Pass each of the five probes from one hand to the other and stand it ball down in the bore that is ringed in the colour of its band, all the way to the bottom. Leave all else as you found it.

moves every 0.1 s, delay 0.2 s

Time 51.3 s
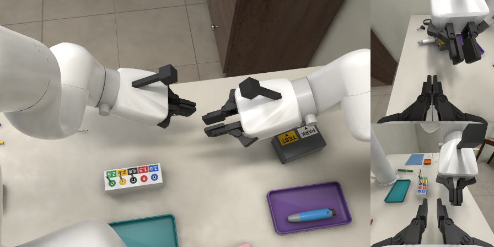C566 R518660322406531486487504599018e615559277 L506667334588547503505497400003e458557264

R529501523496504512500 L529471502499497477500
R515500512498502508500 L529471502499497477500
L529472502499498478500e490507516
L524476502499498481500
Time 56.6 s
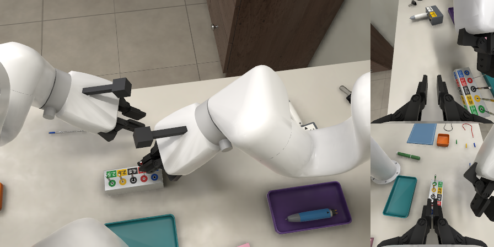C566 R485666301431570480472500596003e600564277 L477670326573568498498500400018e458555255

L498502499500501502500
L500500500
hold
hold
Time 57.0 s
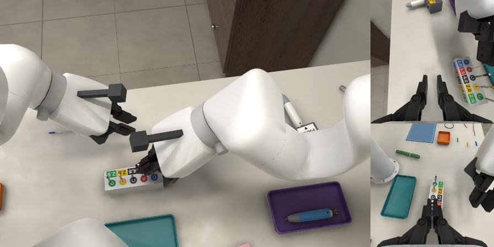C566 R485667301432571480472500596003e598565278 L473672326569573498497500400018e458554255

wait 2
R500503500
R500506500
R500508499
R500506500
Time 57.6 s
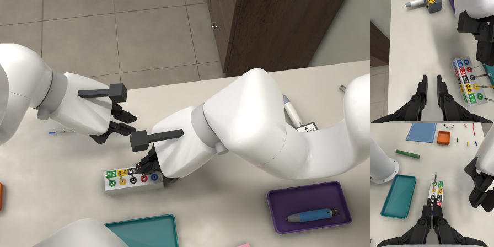C566 R485667301432571480472500596003e598565278 L474672326569573497496500400018e458554255

R500504500
hold
hold
R500505500
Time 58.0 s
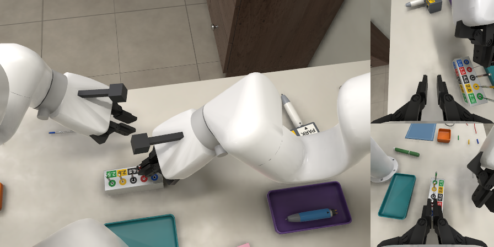C566 R485670301432571480472500596003e597566279 L474672326569573497496500400018e458554255

R500510500
R500514500
R500514500
R500513499
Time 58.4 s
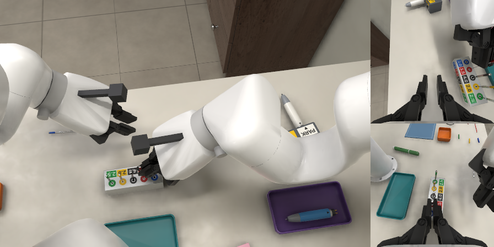C566 R485672301432571480472500596003e596567281 L474672326569573497496500400018e458554255

R500511500
R500507500
R500505500
hold
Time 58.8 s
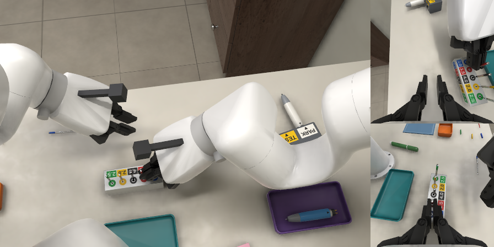C566 R485677301432571480472500596003e595569283 L474672326569573497496500400018e458554255

hold
R500502500500500500512 L490502501500499500500
L478503502
R500501500 L462505503500497501500
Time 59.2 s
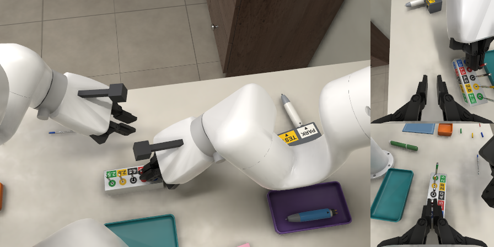C566 R485677301432571480472500596003e594570284 L474672326569573497496500400018e458554255

R501499500 L453507504500497501500
R503493501 L447508504500497501500
R507489502500501499500 L446508504500497500500
R513480504500502498500 L446507504500497500500
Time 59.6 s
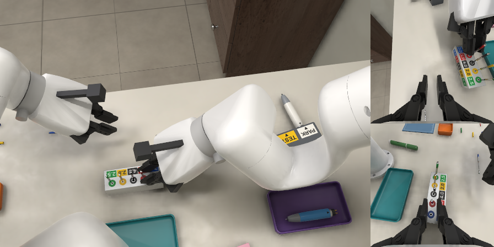C566 R485678301432570480472500596018e594570284 L461674327568573500499500400018e454556258

R518474505500504496500 L446508504500497501500
R519476504500508492500 L446508504500497501500
R517483502499511489500 L448509504499497501500
R514490500499513488500 L457510503499497500500
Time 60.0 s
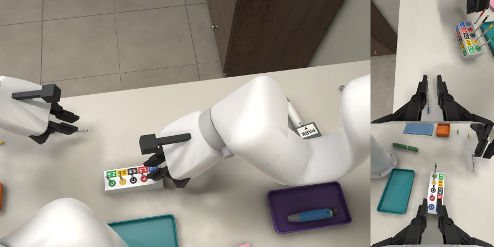C566 R490671303433572483475500597018e599565278 L440677328568574503503500400018e444559264

R513492503500514488500 L470511503500498501500
R511493499500513488500 L484510501
R510494500500514488500 L494507501
R511495500500514488500 L500504500500500500500
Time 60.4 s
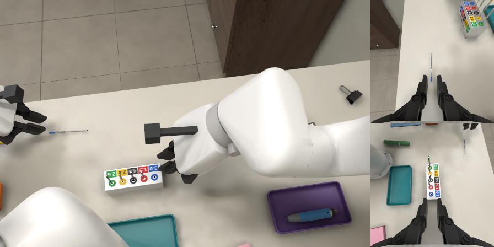C566 R496665303443582492492504600018e603560268 L422681329567574504507500400018e435564269

R511494500500514488500
R512494501500514487500
R511494501500513487500
R509494500500511490500
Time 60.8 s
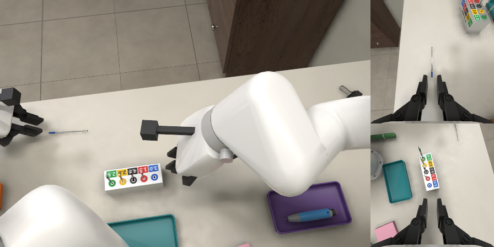C566 R500663303457590502511503599018e605558263 L421683330567574505507500400018e434565270

R507496501500508493500
R504498501500505496500
hold
hold
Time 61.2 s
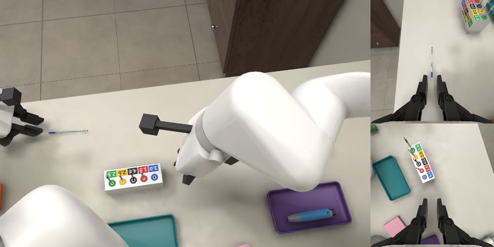C566 R504661304470595508526500596018e606557261 L421683330567574505507500400018e434565270

hold
hold
L505504501
L511508501
L516513501
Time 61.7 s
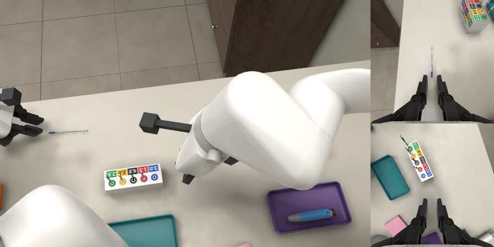C566 R504661304472596508528500596018e606557260 L421683330567574505507500400018e434565270

L513513501
L508511501
L505509500
L501505500
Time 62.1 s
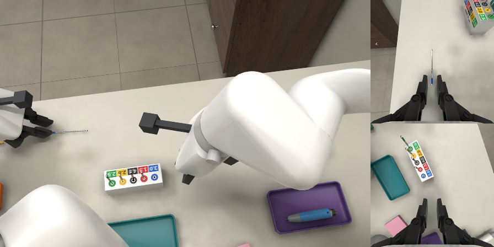C566 R504661304472596508528500596018e606557261 L425687330567574505507500400018e434565271

L501503500
hold
hold
L500500500500500500491
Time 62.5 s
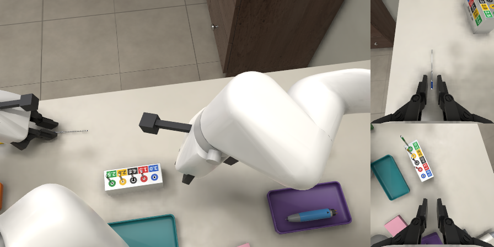C566 R504661304472596508528500596018e606557261 L427690330567574505507500400018e434566272

L500500500500500500491
L500500500500500500491
hold
L500500500500500500485
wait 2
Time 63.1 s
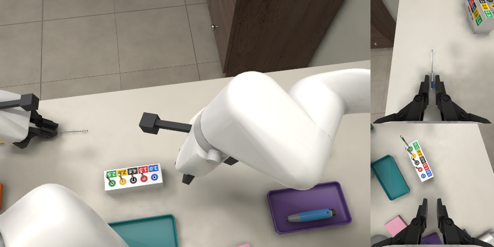C566 R504661304472596508528500596018e606557260 L427690330567574505507500400008e434566272

hold
hold
hold
hold
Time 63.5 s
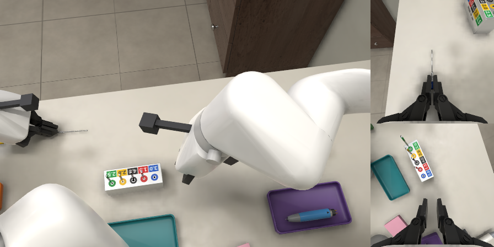C566 R504661304472596508528500596018e606557261 L427690330567574505507500400003e434566272

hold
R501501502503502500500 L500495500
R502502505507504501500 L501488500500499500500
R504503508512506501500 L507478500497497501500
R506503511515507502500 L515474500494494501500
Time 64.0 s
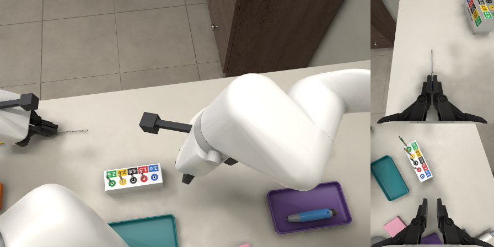C566 R504661304472595511530498595018e606557260 L427689330567574505507500400003e434566272

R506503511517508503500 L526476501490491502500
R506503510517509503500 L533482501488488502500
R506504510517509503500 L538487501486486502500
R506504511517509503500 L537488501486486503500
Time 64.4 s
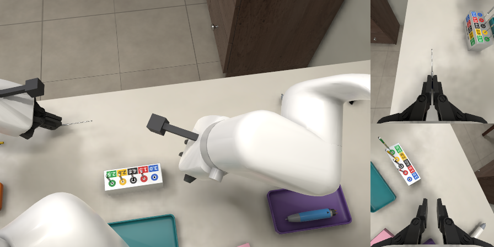C566 R506662308471590533539480590018e607557259 L434679330565576504517491402003e441561267

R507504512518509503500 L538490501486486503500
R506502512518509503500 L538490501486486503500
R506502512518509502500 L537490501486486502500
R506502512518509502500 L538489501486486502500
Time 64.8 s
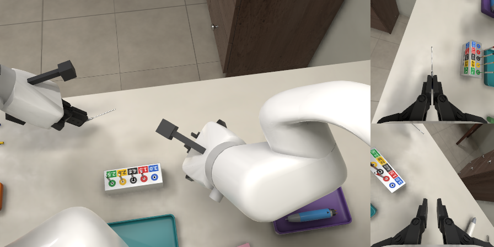C566 R509664312473578556551462577018e605557258 L449675331561579501536473411003e450557261

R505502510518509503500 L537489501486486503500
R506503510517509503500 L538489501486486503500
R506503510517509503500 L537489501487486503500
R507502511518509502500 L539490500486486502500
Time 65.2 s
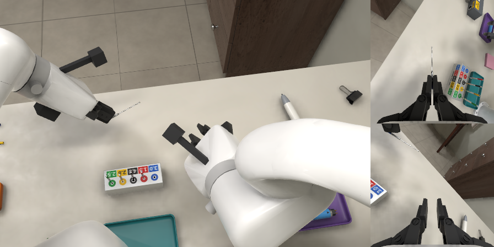C566 R511665317478562576561448560018e601558256 L464671332559581498554459426003e457555256

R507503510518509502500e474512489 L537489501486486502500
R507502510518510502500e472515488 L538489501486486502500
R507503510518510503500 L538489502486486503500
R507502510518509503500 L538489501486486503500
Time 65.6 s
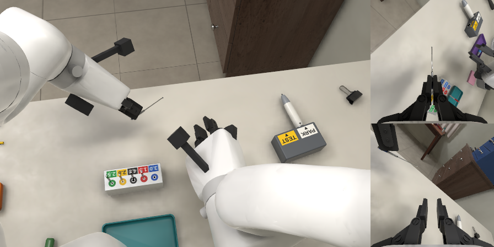C566 R514666322486542590569439539018e593562254 L479666332557582493568448447003e462554252

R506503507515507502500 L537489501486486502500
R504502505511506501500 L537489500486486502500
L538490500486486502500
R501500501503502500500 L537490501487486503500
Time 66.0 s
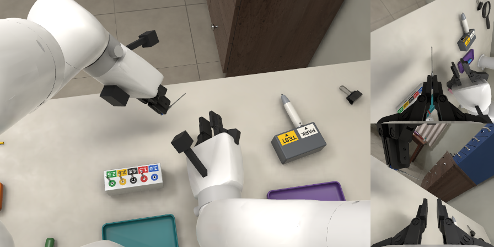C566 R516667325495521598575436518018e582568250 L494662332556582488577443472003e464554250

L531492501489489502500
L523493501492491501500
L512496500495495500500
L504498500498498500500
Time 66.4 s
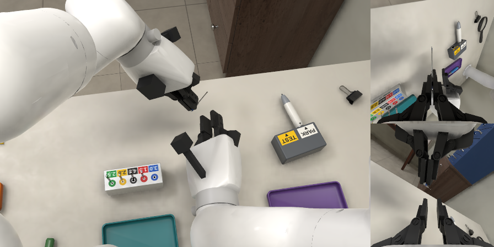C566 R517667326498517599575436513018e579571249 L507658333555582484582443495003e465554251

hold
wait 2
R498499504500503502500
R496497508501507504500 L500500500
R494496511501509506500
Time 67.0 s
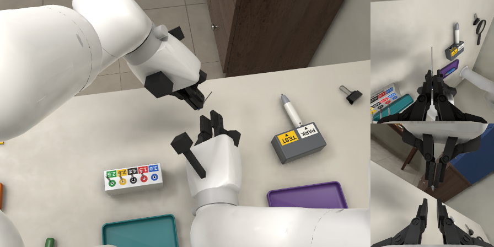C566 R517667326498517599575436513018e579571249 L509658333556581483582443500003e465554252

R494496511501509506500
R495496509501507505500
R496497506501505503500
R498499503
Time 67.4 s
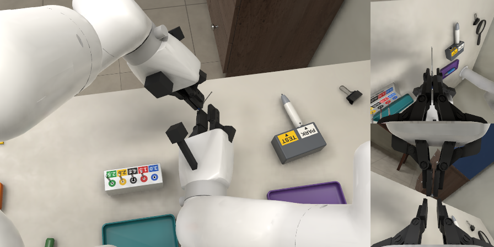C566 R515666329507516598581441504018e576574250 L509658333556581483582443500003e465554252

R499499502500501501500
hold
R500500500500500500482
hold
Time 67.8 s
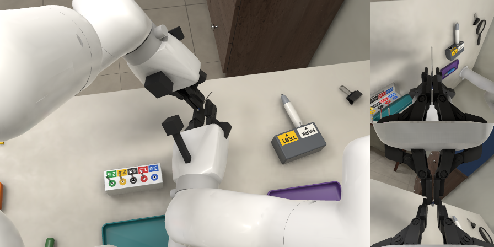C566 R514665331511516598582443500018e575575251 L509658333556581483582443500003e465554252

hold
hold
hold
hold
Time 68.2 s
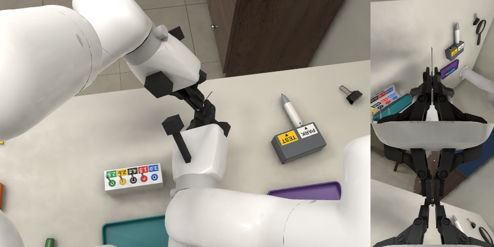C566 R514665331511516598582443500008e575575251 L509658333556581483582443500003e465554252

hold
hold
hold
hold
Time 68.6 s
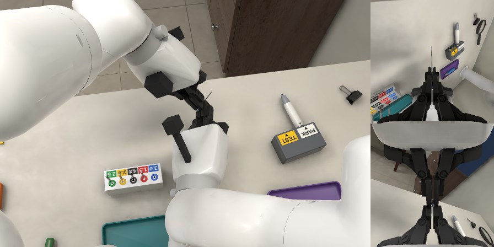C566 R514665331511516598582443500003e575575251 L509658333556581483582443500003e465554252

L500500500500500500512
hold
hold
hold
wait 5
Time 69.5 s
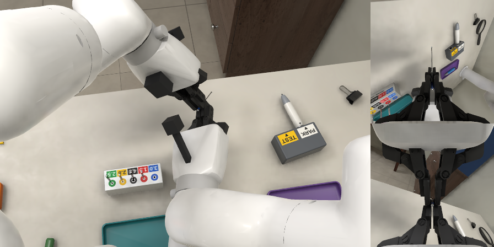C566 R514665331511516598582443500003e575575251 L509658333556581483582443500011e465554252

hold
R501501499 L499498501
R501502497 L496494502
R500503493497499501500 L493491504502502500500
R495503488493496501500 L490490504504506499500
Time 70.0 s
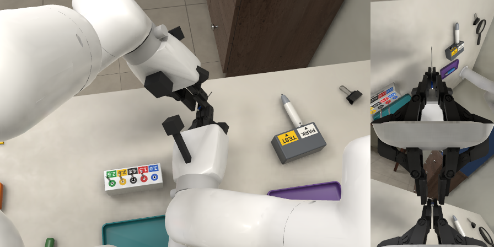C566 R514665331511516598582443500003e575575251 L509657333556581483582443500018e465554252

R491501486488494502500 L491494502507511498500
R488500484485492503500 L492499500509514498500
R487499484483491503500 L496505497511517497500
R486499483482490503500 L496507497511517497500
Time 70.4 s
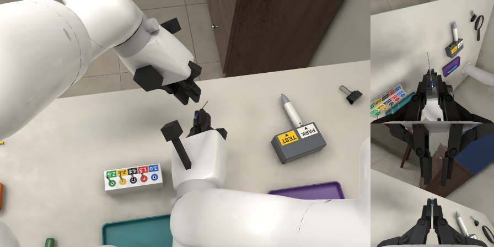C566 R512666326505526596583445511003e578572251 L505654334555582483581442487018e465554251

R485498483482491503500 L497507497512517497500
R485498482482491503500 L497507497512517497500
R485498482483490503500 L497507496512518497500
R485498483483490503500 L496507497511518498500
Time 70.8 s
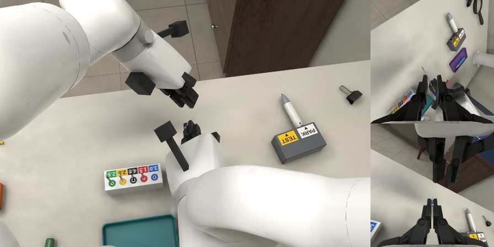C566 R506666319492548587582454533003e587565254 L504657333554582483572444460018e465554251

R486499483482491503500 L497507497511518498500
R485498483482491503500 L496507497511517497500
R485498482482490503500 L496507496512517497500
R485498482482490503500 L497506497512517497500
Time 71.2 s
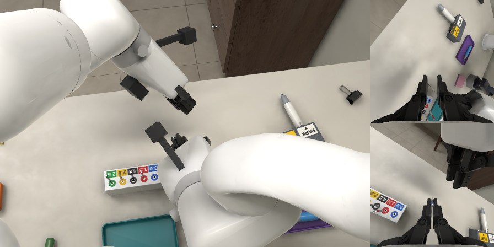C566 R500665312480566572578467553003e593562256 L503660332553583483557450435018e465554251

R486499482482491503500 L497506497512517497500
R486500483482491503500 L497507497511517497500
R486503483484491503500 L497507496511518497500
R487504485485492503500 L497506497512518497500
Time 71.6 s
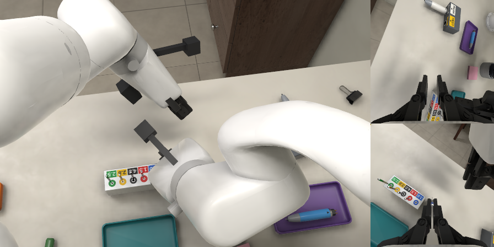C566 R495664305469580551572484568003e597560258 L501662330553583484537460416018e465554250

R491507489489494503500 L496507497512517497500
R495507495494496502500 L497507497512517497500
R499506498 L497507497511517497500
R500503499 L496507497511517498500
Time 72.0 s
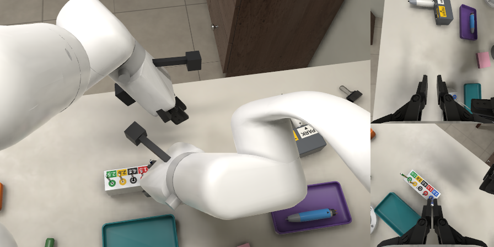C566 R490666299462586534565499576003e597560261 L500665329552584485514474405018e465554250

R500501500 L496506497512517498500
L497506497512517497500
L497506498510515497500
L498505498508513498500
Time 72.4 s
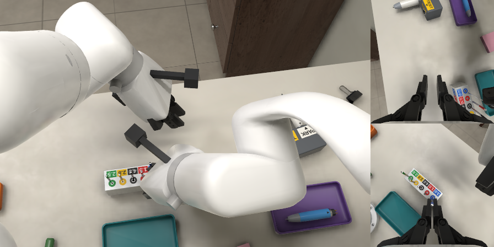C566 R490667299462586532564500577003e596561262 L498668328552585486490490401018e465554250

L499503498505508499500
hold
L499501500501501500500
L500500500
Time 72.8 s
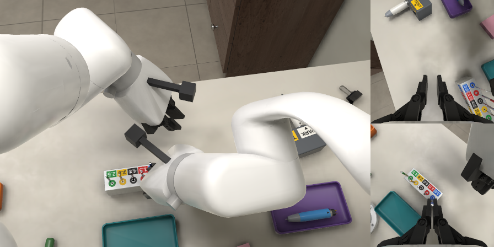C566 R490667299462586532564500577003e596561262 L498669327552584486475500403018e465554250

hold
hold
L500500500
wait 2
R500503500
R501506500
R501508500
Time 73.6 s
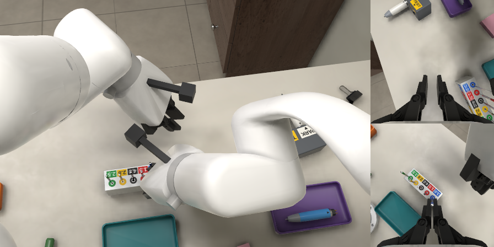C566 R490667299462586532564500577003e596561262 L498669327552585486474500403018e465554250

R500506500
R500504500
hold
hold
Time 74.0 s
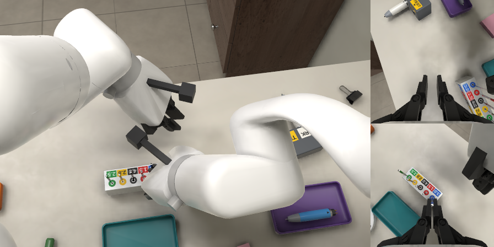C566 R490669299462587532564500577003e595562262 L498669327552585486474500403018e465554250

R500504500
R500509500
R500514500
R500515500
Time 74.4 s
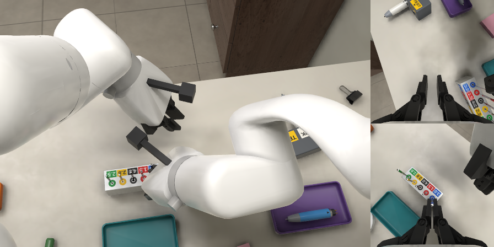C566 R490671299462587532564500577003e594562262 L498669327552585486474500403018e465554250

R500514500
R500511500
R500507500
R500505500
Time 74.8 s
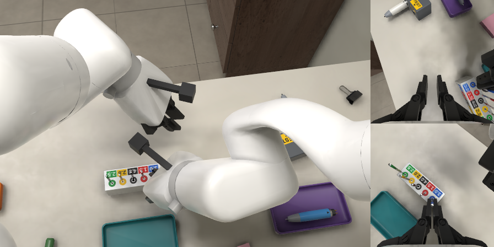C566 R490676299462586532564499577003e591564263 L498669327552585486474500403018e465554250

hold
hold
R500501500499500500512 L501490509
L503481519
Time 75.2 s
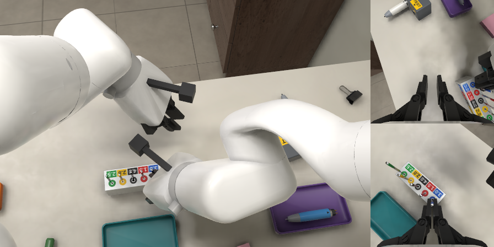C566 R490677299462586533564500577003e590565263 L498669327552585486474500403018e465554250

L504474526
R500499500 L504477523
R503494498 L502484516
R506488495 L501493507
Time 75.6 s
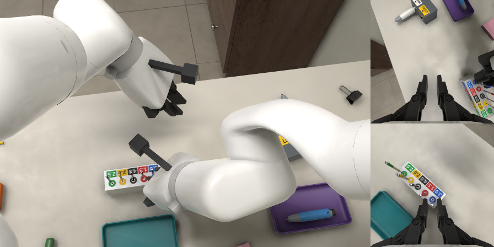C566 R490678299462587532564500577018e589565263 L499662334551585487474500403018e465554251

R512474490
R517463485
R520454483
R521456482
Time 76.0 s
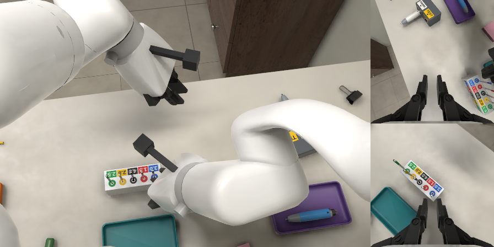C566 R494671296461587532564500577018e594562262 L499659337551585486474500403018e464554253

R517465486
R512475490
R507488495
R502495498
